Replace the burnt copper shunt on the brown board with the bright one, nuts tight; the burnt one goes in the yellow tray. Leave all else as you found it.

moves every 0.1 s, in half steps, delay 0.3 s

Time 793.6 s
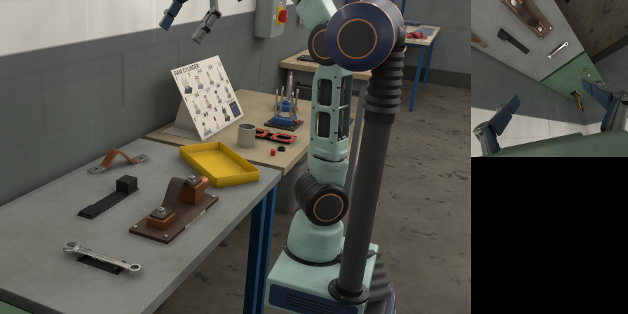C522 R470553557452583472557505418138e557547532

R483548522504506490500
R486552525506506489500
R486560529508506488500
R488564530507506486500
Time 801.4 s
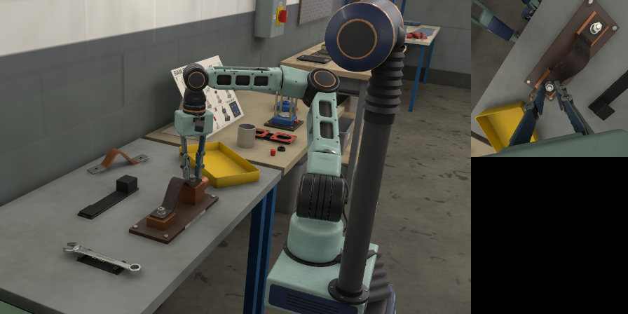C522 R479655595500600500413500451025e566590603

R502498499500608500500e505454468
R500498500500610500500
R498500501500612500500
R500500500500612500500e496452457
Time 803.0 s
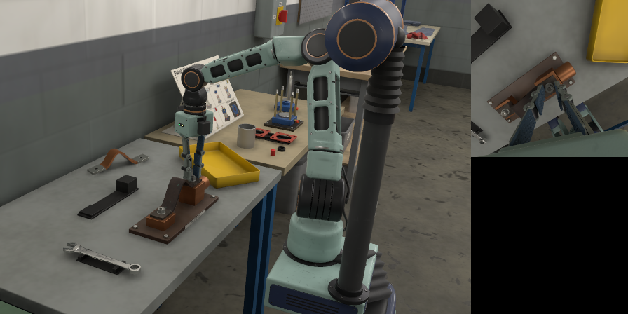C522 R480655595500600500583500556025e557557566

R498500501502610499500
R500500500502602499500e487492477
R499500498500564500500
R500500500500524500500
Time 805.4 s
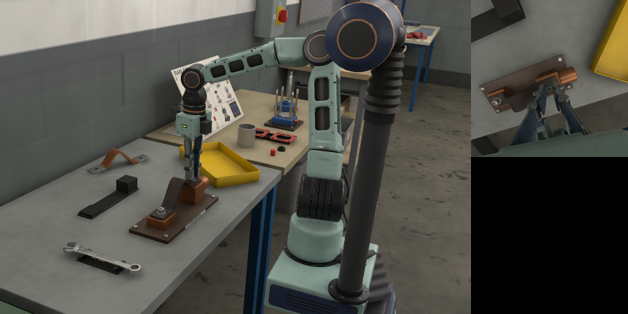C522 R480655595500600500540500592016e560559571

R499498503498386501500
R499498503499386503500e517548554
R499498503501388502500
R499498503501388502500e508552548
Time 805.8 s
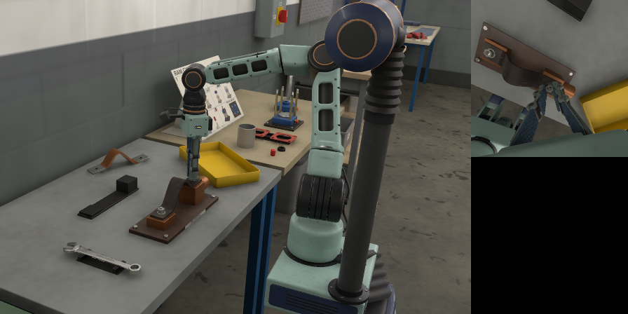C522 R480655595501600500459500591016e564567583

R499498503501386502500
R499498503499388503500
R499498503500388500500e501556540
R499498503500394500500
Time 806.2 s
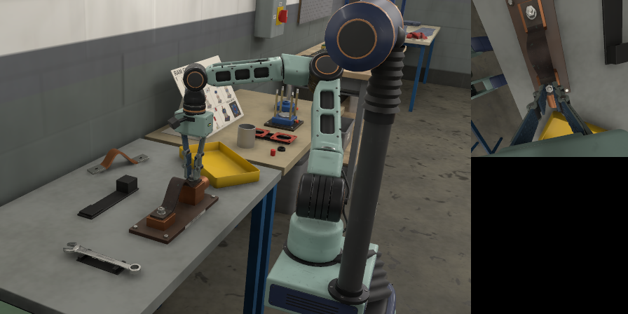C522 R480655595500600500402500520016e567580596

R499498503501432502500
R499498503501474502514
R499498503500496500509
hold
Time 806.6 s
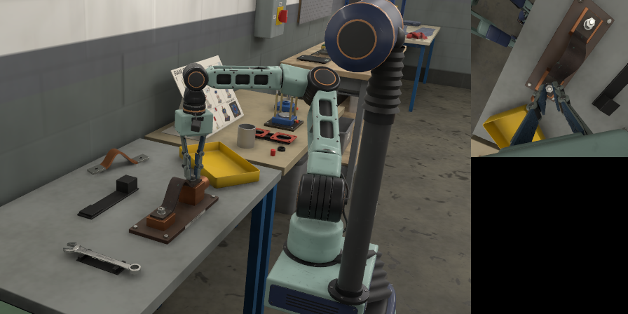C522 R480655595500600500412500453016e566590602

hold
hold
hold
R500500500500546500500
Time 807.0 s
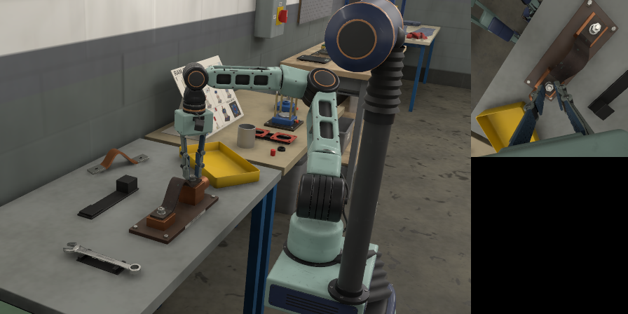C522 R479655595500600500413500451025e566590602

R500500500500592500500e507460474
R502500499500610500500
R501500502500612500500
R500500500500612500500e499452460
R500500500500610500500
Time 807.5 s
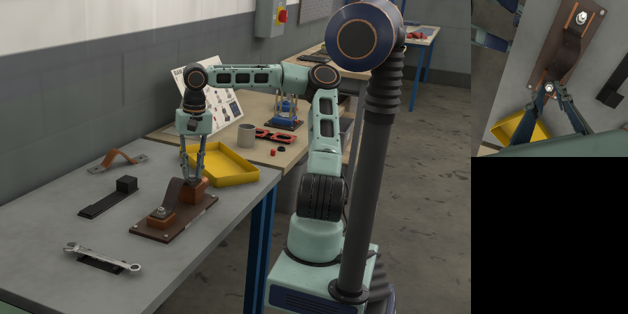C522 R479655595500600500402500483025e566586599

R500500500500610500500
R500498500500612500500e490454452
R500498500500614500500
R500500500500612500500
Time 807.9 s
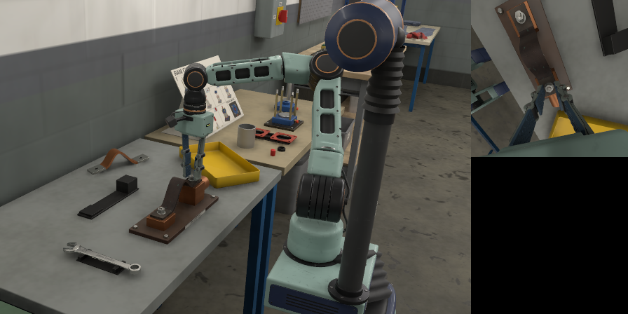C522 R480655595500600500428500569025e566572588

R499500498500610500500e480462450
R499500498500610500500
R500500500500610500500e477470453
R500498500499612498500
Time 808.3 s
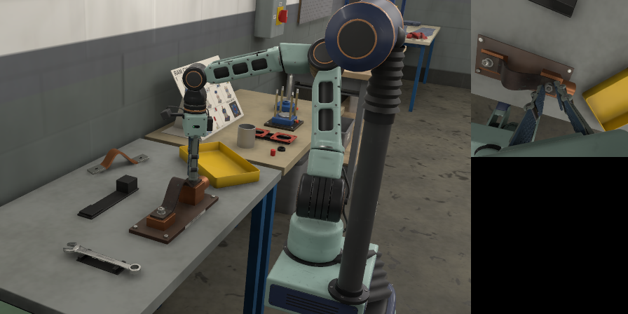C522 R480655595500600500504500600025e562563577

R500500500499610498500
R498500501502612499500e479482459
R500500500502612499500
R500500500500610500500
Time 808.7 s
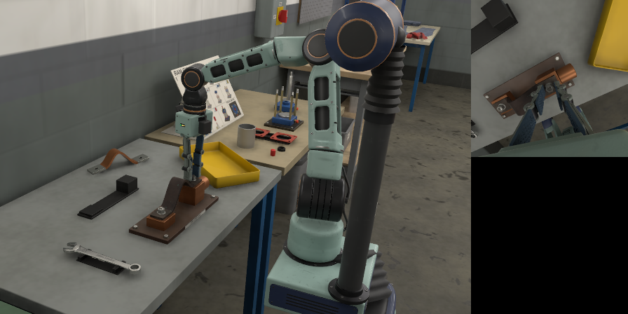C522 R480655595500600500569500572025e558558569

R500500500500610500500e484488472
R500500500500602500500
R500500500500566500500
hold
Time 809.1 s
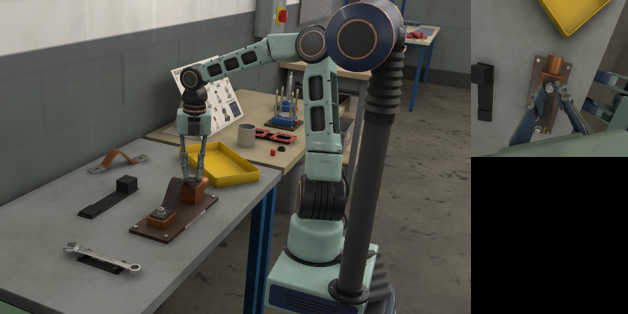C522 R479655595500600500599500486025e553554559

hold
R500500500500500500484
R500500500
hold
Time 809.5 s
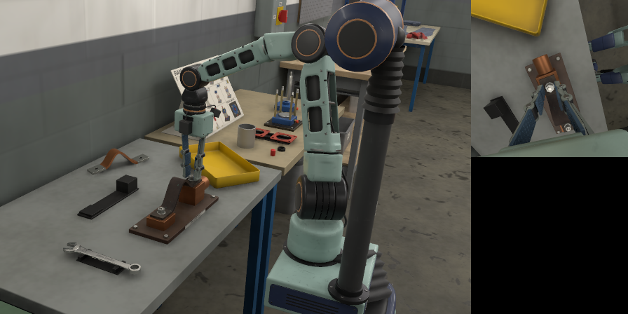C522 R479655595500600500586500449025e551553557

hold
hold
hold
R498500501500492500500
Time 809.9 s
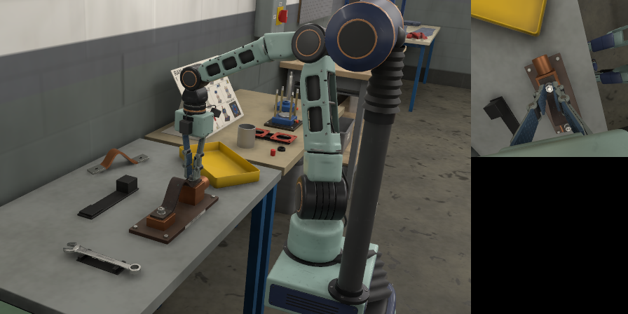C522 R480655595500600500586500449016e551553557

R498500501501452502500e509504512
R498498501501410502500
R498498501501392502500
R499498503500388500500e520512533
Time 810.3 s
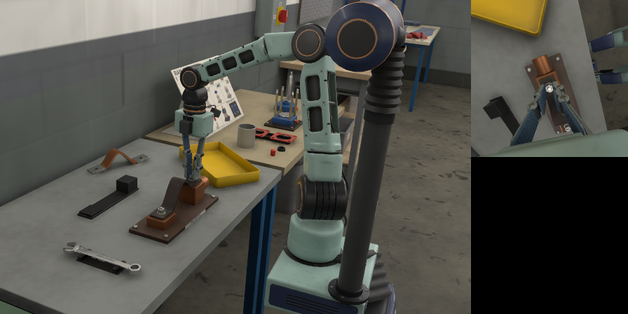C522 R480655595500600500587500451016e551553557

R499498503500388500500
R499498503499388503500e525518542
R499498503499388503500
R499498503498388501500e526526550
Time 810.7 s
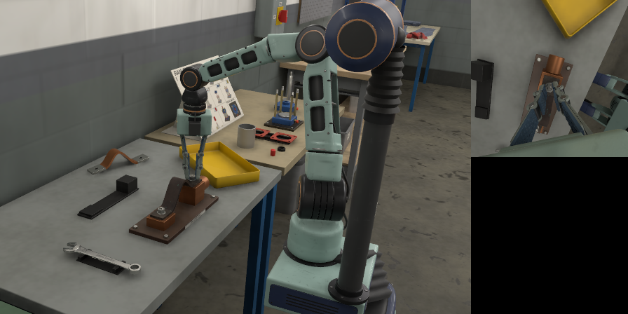C522 R480655595501600500598499522016e555555562

R499498503500386500500
R499498503499388503500e524536555
R499498503499388503500
R499498503499388503500e520544556
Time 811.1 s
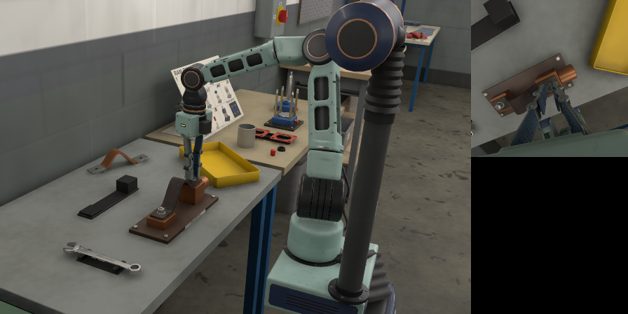C522 R480655595500600500549500587016e560559571

R499498503500388500500
R499498503501386502500e515550554
R499498503501386502500
R499498503499386503500
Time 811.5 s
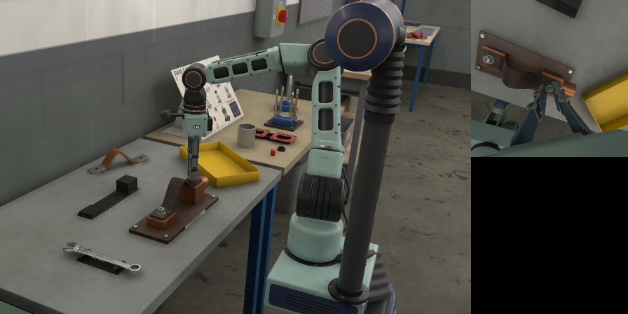C522 R480655595500600500459500591016e565569585

R499498503498388501500e506556547
R499498503500388500500
R499498503501388502500
R499498503501396502500e500552537
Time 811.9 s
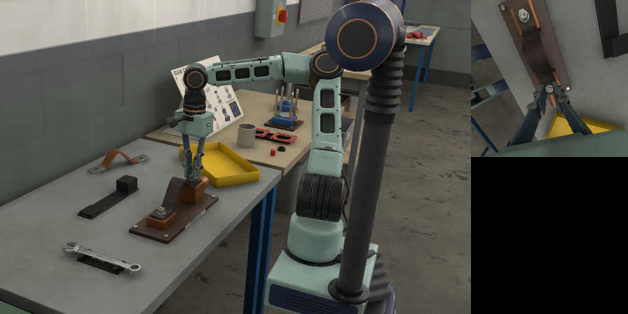C522 R480655595500600500405500530016e567580596

R499498503501434502500
R499498503500476500515
R499498503500496500509
hold
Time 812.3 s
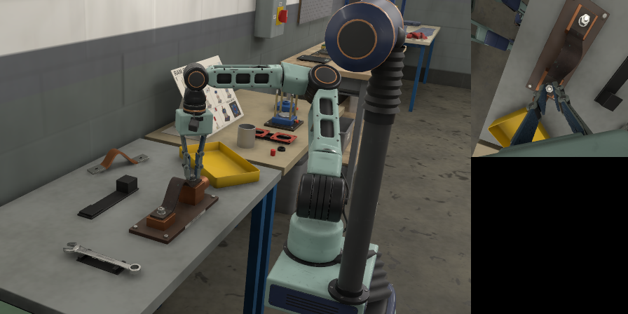C522 R480655595500600500411500455016e566590602

hold
R502500499500508500500
R500500500500546500500
R500500500500588500500
